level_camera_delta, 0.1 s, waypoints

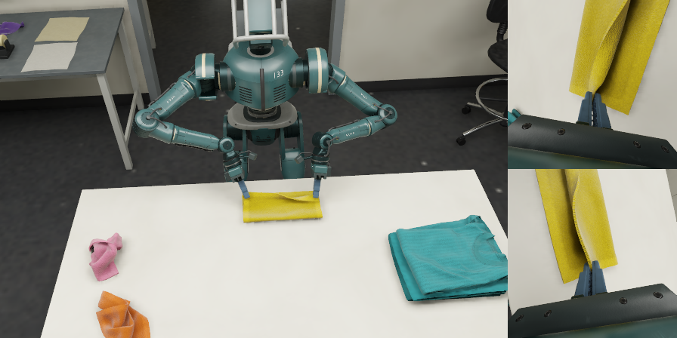R -85 1426 1270, 35 78 -51, 2 -55 -83, 3. L 180 1433 1269, -12 82 -56, -3 56 83, 4. Base. Camera 2281, -3 71 70, 100 4 0

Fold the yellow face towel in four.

R500506506499500500497 L500505505500500500499 B500500500
